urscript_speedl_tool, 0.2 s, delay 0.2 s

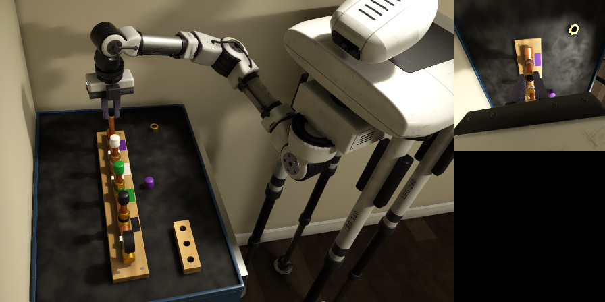R -194 781 917, 0 100 0, 91 0 41, 18. Base. Camera 923, 11 69 72, 99 -15 0

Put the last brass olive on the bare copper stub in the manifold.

speedl(in_tool([-0.001, -0.002, 0.107, 0.00, 0.00, 0.00]), a=5)
rq_move(254)
set_base([0.000, 0.000, 0.00])
